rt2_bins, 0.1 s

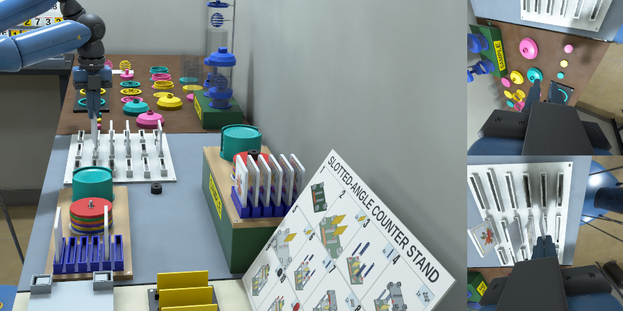R 409 26 132, 0 0 -100, -99 -15 0, 5. L 407 333 211, 37 14 -92, -93 5 -36, 22. Base. Camera 463 -1539 630, 19 91 -37, 98 -19 5

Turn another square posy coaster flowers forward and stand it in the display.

0 127 107 132 128 128 158 255 128 128 128 128 128 128 197 128 128 128
